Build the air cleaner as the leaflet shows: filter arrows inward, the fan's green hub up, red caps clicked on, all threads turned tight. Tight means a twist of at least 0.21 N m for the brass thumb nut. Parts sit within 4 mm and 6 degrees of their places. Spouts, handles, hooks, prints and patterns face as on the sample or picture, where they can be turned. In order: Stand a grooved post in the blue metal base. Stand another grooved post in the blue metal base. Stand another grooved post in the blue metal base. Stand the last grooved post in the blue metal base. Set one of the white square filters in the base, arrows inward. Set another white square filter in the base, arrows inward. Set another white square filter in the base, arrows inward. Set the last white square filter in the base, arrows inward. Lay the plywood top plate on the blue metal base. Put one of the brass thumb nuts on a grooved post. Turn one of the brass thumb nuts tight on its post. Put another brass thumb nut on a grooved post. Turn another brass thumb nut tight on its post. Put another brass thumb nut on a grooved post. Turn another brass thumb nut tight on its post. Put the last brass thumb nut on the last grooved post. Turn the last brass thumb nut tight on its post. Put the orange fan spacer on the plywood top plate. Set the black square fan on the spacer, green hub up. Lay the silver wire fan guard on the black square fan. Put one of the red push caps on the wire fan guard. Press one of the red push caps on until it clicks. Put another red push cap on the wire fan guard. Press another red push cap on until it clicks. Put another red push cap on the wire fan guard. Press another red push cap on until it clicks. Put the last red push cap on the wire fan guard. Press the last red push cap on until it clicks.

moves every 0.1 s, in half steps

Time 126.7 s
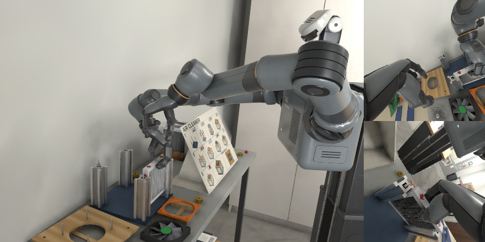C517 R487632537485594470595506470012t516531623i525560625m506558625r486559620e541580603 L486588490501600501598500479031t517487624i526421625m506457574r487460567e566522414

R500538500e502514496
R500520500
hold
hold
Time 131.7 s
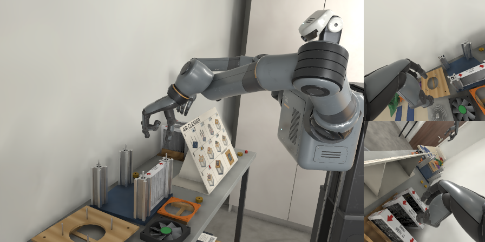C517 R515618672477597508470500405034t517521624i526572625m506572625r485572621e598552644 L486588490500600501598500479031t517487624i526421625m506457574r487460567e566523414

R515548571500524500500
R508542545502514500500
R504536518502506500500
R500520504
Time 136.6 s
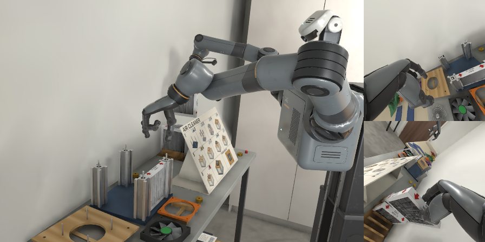C517 R513588673478597511457501410015t517530624i525561625m506562624r486560621e602543642 L486588490501600500598500479031t517487624i526421625m506457574r487460567e566523414

R465492403
R463500401
R463500403
R465500403
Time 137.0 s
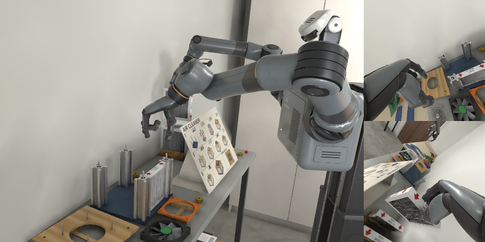C517 R504587649479597511457501410015t517530624i525561625m506562624r486560621e605539641 L486588490501600500598500479031t517487624i526421625m506457574r487460567e566523414

R465500403500498502500
R465498401
R465498401
R465500401m500499500r500496498
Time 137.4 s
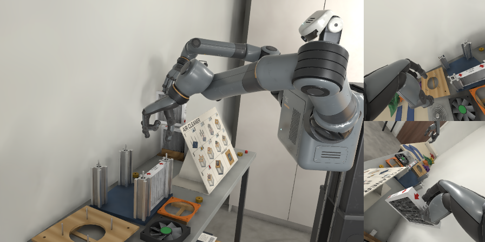C517 R497587630478597511458501409015t517530624i525561625m506562624r486560621e603541642 L486588490500600500598500479031t517487624i526421625m506457574r487460567e566523414

R463500403
R463500403e458526504
R465500401498498500500r500498499e452526500
R465498401
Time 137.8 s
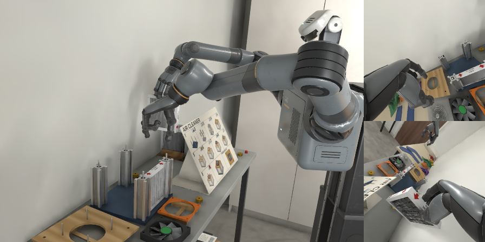C517 R488587606478597511458501409015t517530624i525561625m506562624r486560621e594547643 L486588490501600500598500479031t517487624i526421625m506457574r487460567e566523414

R465500403
R463500403
R463500403
R465500403500498502500
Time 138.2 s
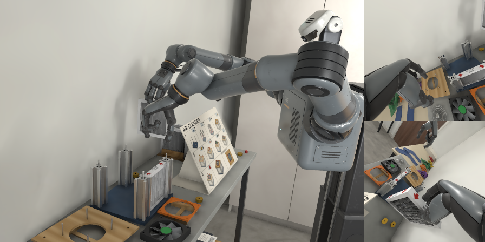C517 R480587585478597511459501409015t517530624i525561625m506562624r486560621e579555640 L486588490500600500598500479031t517487624i526421625m506457574r487460567e566523414

R465502403
R465504401e433518466
R465506401e430514458
R465508403e433514454
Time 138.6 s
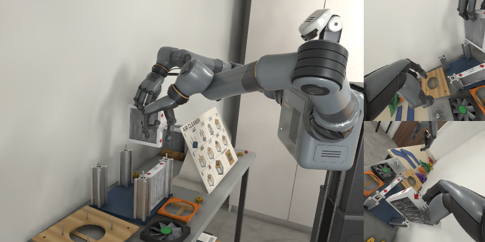C517 R472588563478597511459501409015t517530624i525561625m506562624r486560621e564559632 L486588490501600500598500479031t517487624i526421625m506457574r487460567e566522414

R465512403e437514450
R465514403
R465514403498498502500
R465514405
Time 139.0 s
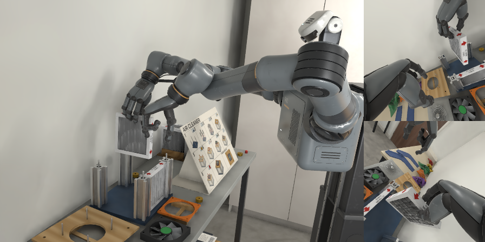C517 R466591545477597510460500409015t517530624i525561625m506562624r486560621e550563620 L486588490500600501598500479031t517487624i526421625m506457574r487460567e566523414

R465514405
R466514411
R471512420
R479516446
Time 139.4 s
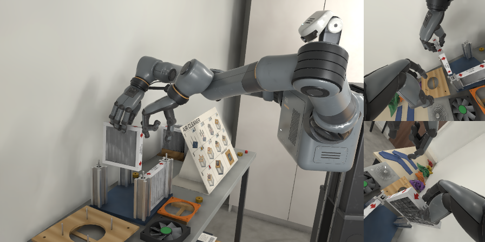C517 R458594523477597510460500408015t517530624i525561625m506562624r486560621e540564604 L486588490501600501598500479031t517487624i526421625m506457574r487460567e566523414

R489518473
R495512492
hold
R502500502500498500500
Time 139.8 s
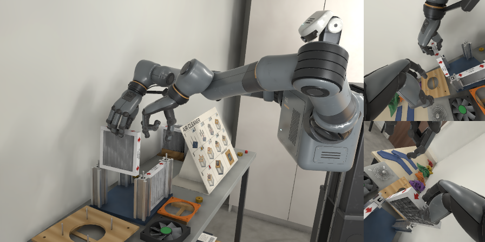C517 R457597521477597510460500408015t517530624i525561625m506562624r486560621e538565601 L486588490501600500598500479031t517487624i526421625m506457574r487460567e566523414

hold
R500498500
R498498500500502500500
R496498498502506498500
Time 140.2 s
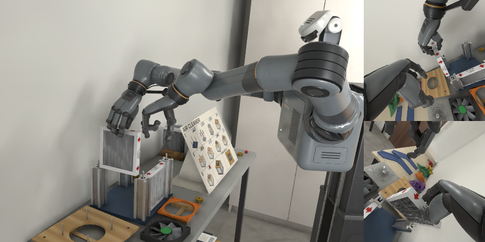C517 R456597521477597510459500409015t517530624i525561625m506562624r486560621e538565601 L486588490501600501598500479031t517487624i526421625m506457574r487460567e566523414

R493498495503512494500e492482483
R489498489505518491500
R487498487505522489500
R487498489505520489500
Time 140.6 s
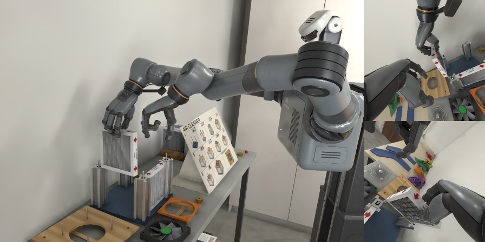C517 R455597520485598516449506414015t517530624i525561625m506562624r486560621e536562595 L486588490501600501598500479031t517487624i526421625m506457574r487460567e566523414

R491498493503514494500
R496506496502506498500
R500512502
R502514502500500500500
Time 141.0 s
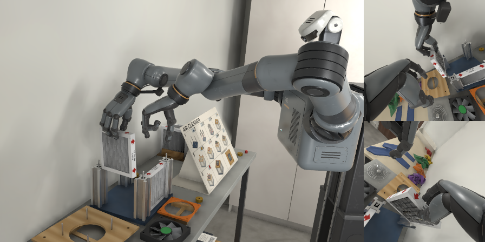C517 R453598519489598518444509418015t517530624i525561625m506562624r486560621e535562591 L486588490501600501598500479031t517487624i526421625m506457574r487460567e566523414

R500512498
R497506494500498500500
R497502494500494500500
R500500502500486500500
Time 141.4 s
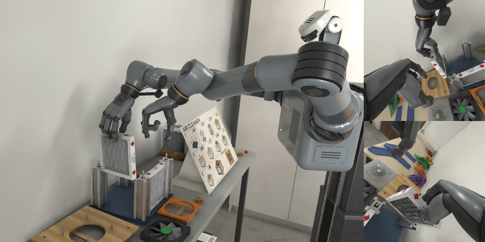C517 R453599518489598518447509416015t517530624i525561625m506562624r486560621e535562591 L486588490501600501598500479031t517487624i526421625m506457574r487460567e566523414

R503500512500478500500
R504502520500474500500
R504502520500476502500
R503504514500482502500
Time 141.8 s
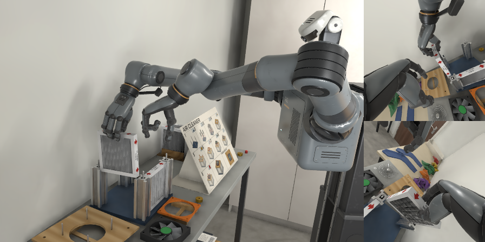C517 R454600521485598516463509408015t517530624i525561625m506562624r486560621e535563593 L486588490501600501598500479031t517487624i526421625m506457574r487460567e566523414

R505506506500490502500
R504506504502494502500
R504504502502494502500
R502504498500502500500
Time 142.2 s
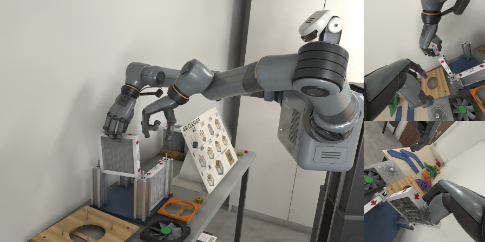C517 R454601522483597516467509406015t517530624i525561625m506562624r486560621e536564594 L486588490501600501598500479031t517487624i526421625m506457574r487460567e566523414

R502504496500508500500
R502504496500504502500
R502502500500498502500t499512496m500499500r500498499
R504502502
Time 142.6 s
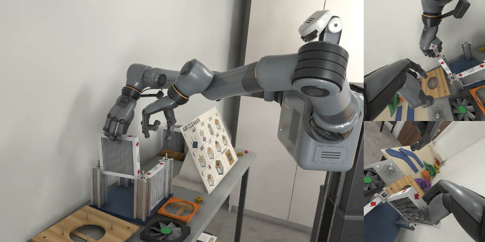C517 R454602522483597516465509407015t517530624i525561625m506562624r486560621e536565595 L486588490501600501598500479031t517487624i526421625m506457574r487460567e566523414

hold
hold
hold
R506506497502500504500
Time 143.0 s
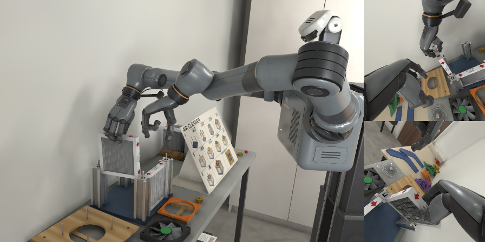C517 R455602522482597516465509407015t516530623i525561625m506562624r486560621e536565595 L486588490501600501598500479031t517487624i526421625m506457574r487460567e566523414

R512516495505500508500
R512530497505500508500
R510542499503500506500
R506558499
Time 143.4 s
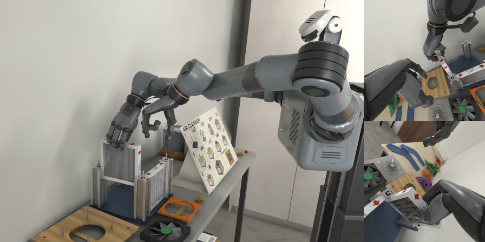C517 R457610521477596518464509407015t516530623i525561625m506562624r486560621e537568598 L486588490501600501598500479031t517487624i526421625m506457574r487460567e566523414

R502570500t501512497m500499500r500498499e504524504
R500574498
R500574500
R502572500
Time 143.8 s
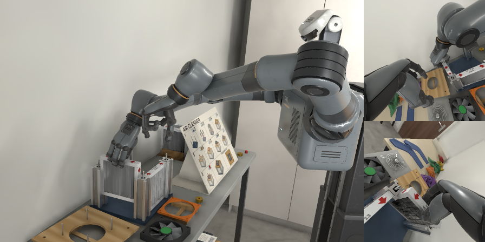C517 R457626521477596518464510407015t516530623i525561625m506563625r486561620e538574598 L486589490501600501598500479031t517487624i526421625m506457574r487460567e566522414

R500568500
R500556500
R500538502
R502520500
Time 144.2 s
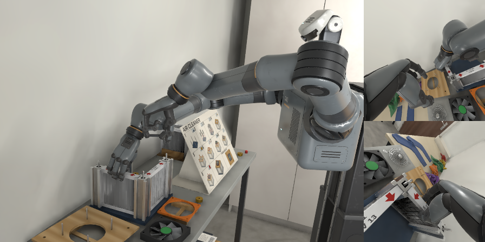C517 R457637521477596518464509407015t516530623i525561625m506563625r486560620e539580596 L486588490501600501598500479031t517487624i526421625m506457574r487460567e566522414

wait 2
Rt501509498i500494498r500499500
Rt500503499i500498499m500499500
Rt500499500i500501500m500501500r500501500
Rt500499500i500501500m500502500r500501500
Rt500498500i500502500m500503500r500502500
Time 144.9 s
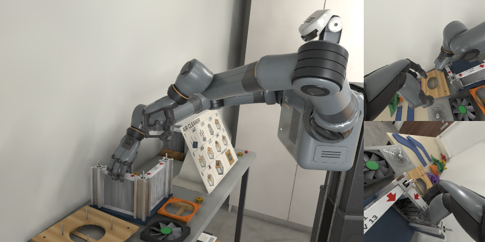C517 R457637521477596518464509407018t516528624i525562625m506564625r486562621e539581596 L486588490501600501598500479031t517487624i526421625m506457574r487460567e566522414

Rt500498500i500503500m500503500r500503500
Rt500494500i501507500m500506500r499506500
Rt500493500i501510500m500507500r499509500
Rt500495500i501507500
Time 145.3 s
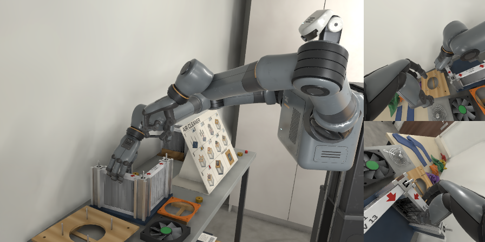C517 R457637521477596518464509407029t516524624i525569625m506569625r486567621e539581596 L486588490501600501598500479031t517487624i526421625m506457574r487460567e566522414

hold
Rr500502500
hold
Rt501500500
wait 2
R500480500
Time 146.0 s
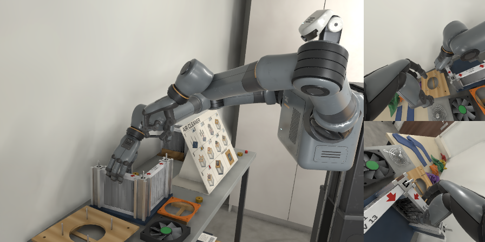C517 R457637521477596518465510407034t517521624i526572625m506572625r485572621e539581596 L486588490501600501598500479031t517487624i526421625m506457574r487460567e566522414

R500458502
R503436510498500496500
R506428524495502492500e504466526
R517452555495504494500e517476551
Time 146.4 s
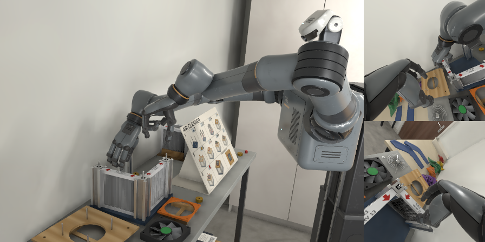C517 R458623524480597517464508407034t517521624i526572625m506572625r485572621e539575599 L486588490501600501598500479031t517487624i526421625m506457574r487460567e566522414

R530482584496502496500e535486577
R535498599496502496500e546496582
R535500601495502494500e549494576
R535502599
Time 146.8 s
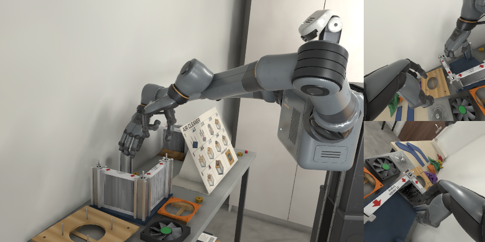C517 R466623545483598514463507407034t517521624i526572625m506572625r485572621e548573616 L486588490501600501598500479031t517487624i526421625m506457574r487460567e566522414

R535500597498502496500
R535500597497502494500
R533502599
R534502601498502496500
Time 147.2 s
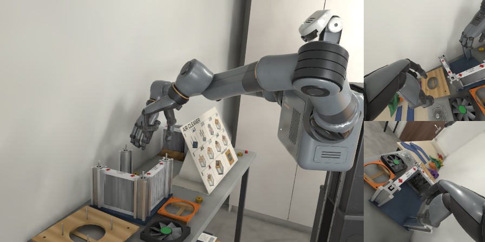C517 R472623564485598513462506408034t517521624i526572625m506572625r485572621e561571630 L486588490501600501598500479031t517487624i526421625m506457574r487460567e566523414

R535500599498502496500
R535500597497502494500
R535500597e555472531
R533500597498502496500e553470527
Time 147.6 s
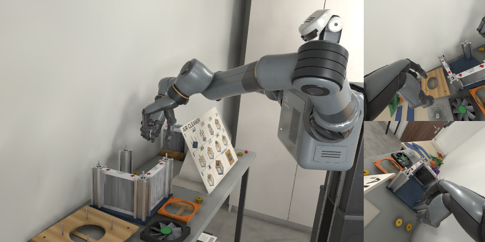C517 R481623588488599511461505408034t517521624i526572625m506572625r485572621e574566638 L486588490501600501598500479031t517487624i526421625m506457574r487460567e566522414

R533500599497502494500e552474521
R535500599497502494500e544474516
R535500599497502494500
R533500597495502494500
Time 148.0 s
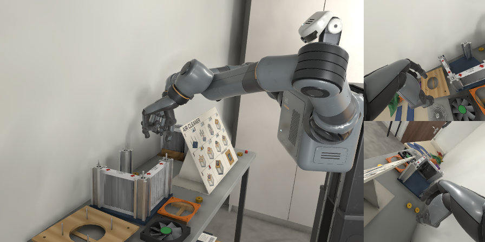C517 R489623610492599508460504408034t517521624i526572625m506572625r485572621e585560642 L486588490500600501598500479031t517487624i526421625m506457574r487460567e566523414

R533500597
R533500597498502496500
R535502599497502494500
R533504599495502494500
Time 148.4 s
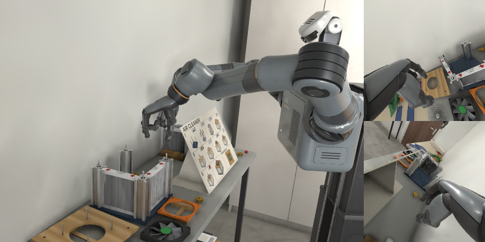C517 R496623631495600505459503409034t517521624i526572625m506572625r485572621e591557644 L486588490500600501598500479031t517487624i526421625m506457574r487460567e566523414

R533506597495502494500
R535504597497502494500
R535504597497502494500
R535506597495502494500e486512499
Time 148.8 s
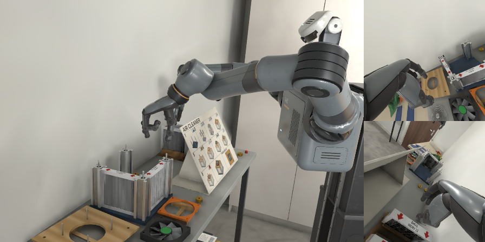C517 R504624653498600502458501409034t517521624i526572625m506572625r485572621e592558644 L486588490500600501598500479031t517487624i526421625m506457574r487460567e566523414

R533506597e480514498
R531506592498502496500
R527508580497502494500
R517516551
